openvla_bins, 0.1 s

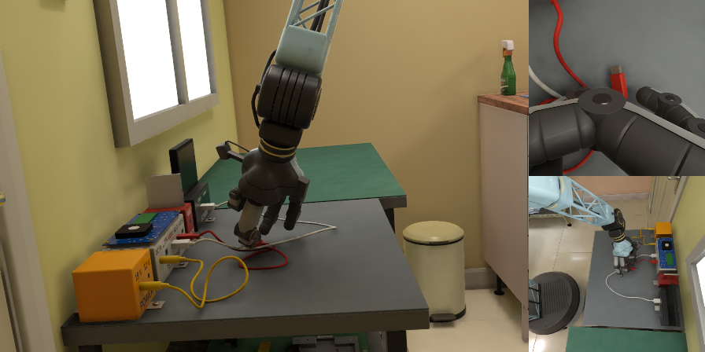R -13 102 995, -18 79 58, 49 -44 75, 18, tips 0 -11 166, 30 -54 61, 0 31 179, -30 72 178. Camera 1126, -10 -98 -20

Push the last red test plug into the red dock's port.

127 132 129 128 127 128 30 128 128 128 128 128 128 128 128 128 128 128 128
